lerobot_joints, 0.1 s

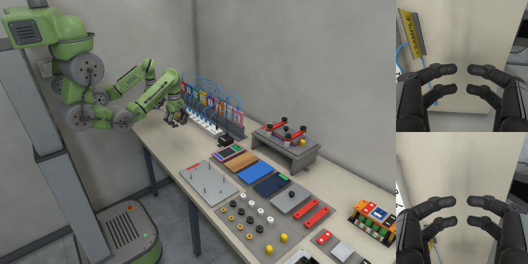R joints -11 -25 74 64 120 148 -53, 450 -128 922, 1 0 -100, -100 -6 -1, 15, tips 18 -16 131, 18 15 131, -18 15 131, -18 -15 131. L joints -10 -18 58 78 105 165 118, 446 131 921, 0 0 -100, -100 -6 0, 14, tips 18 15 131, 18 -15 131, -18 -15 131, -18 15 130. Torso joints 738. Base. Camera -33 -1093 1557, 45 71 -54, 83 -56 -5
{"right_j1.pos": -10.7, "right_j2.pos": -25.1, "right_j3.pos": 73.7, "right_j4.pos": 64.5, "right_j5.pos": 119.7, "right_j6.pos": 148.1, "right_j7.pos": -53.0, "right_grip.pos": 12, "right_thumb_x.pos": 18.4, "right_thumb_y.pos": -15.7, "right_thumb_z.pos": 130.6, "right_index_x.pos": 18.4, "right_index_y.pos": 15.3, "right_index_z.pos": 130.7, "right_middle_x.pos": -18.4, "right_middle_y.pos": 15.5, "right_middle_z.pos": 130.7, "right_ring_x.pos": -18.4, "right_ring_y.pos": -15.5, "right_ring_z.pos": 130.6, "left_j1.pos": -10.5, "left_j2.pos": -17.9, "left_j3.pos": 58.3, "left_j4.pos": 78.1, "left_j5.pos": 104.5, "left_j6.pos": 165.1, "left_j7.pos": 118.4, "left_grip.pos": 11, "left_thumb_x.pos": 18.4, "left_thumb_y.pos": 15.0, "left_thumb_z.pos": 130.5, "left_index_x.pos": 18.4, "left_index_y.pos": -15.0, "left_index_z.pos": 130.5, "left_middle_x.pos": -18.4, "left_middle_y.pos": -15.1, "left_middle_z.pos": 130.6, "left_ring_x.pos": -18.4, "left_ring_y.pos": 15.1, "left_ring_z.pos": 130.5, "t1.pos": 737.9, "forward.pos": 0.0, "left.pos": 0.0, "turn_left.pos": 0.0}

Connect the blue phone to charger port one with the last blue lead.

{"right_j1.pos": -10.8, "right_j2.pos": -25.0, "right_j3.pos": 73.7, "right_j4.pos": 64.4, "right_j5.pos": 119.6, "right_j6.pos": 148.2, "right_j7.pos": -52.9, "right_grip.pos": 12, "right_thumb_x.pos": 18.4, "right_thumb_y.pos": -15.7, "right_thumb_z.pos": 130.6, "right_index_x.pos": 18.4, "right_index_y.pos": 15.4, "right_index_z.pos": 130.7, "right_middle_x.pos": -18.4, "right_middle_y.pos": 15.3, "right_middle_z.pos": 130.0, "right_ring_x.pos": -18.4, "right_ring_y.pos": -15.9, "right_ring_z.pos": 130.5, "left_j1.pos": -10.3, "left_j2.pos": -17.9, "left_j3.pos": 58.3, "left_j4.pos": 78.1, "left_j5.pos": 104.6, "left_j6.pos": 165.0, "left_j7.pos": 118.3, "left_grip.pos": 11, "left_thumb_x.pos": 18.3, "left_thumb_y.pos": 14.9, "left_thumb_z.pos": 130.5, "left_index_x.pos": 18.4, "left_index_y.pos": -14.9, "left_index_z.pos": 130.5, "left_middle_x.pos": -18.4, "left_middle_y.pos": -15.0, "left_middle_z.pos": 130.7, "left_ring_x.pos": -18.4, "left_ring_y.pos": 15.2, "left_ring_z.pos": 130.9, "t1.pos": 737.9, "forward.pos": 0.0, "left.pos": 3.1, "turn_left.pos": 0.0}
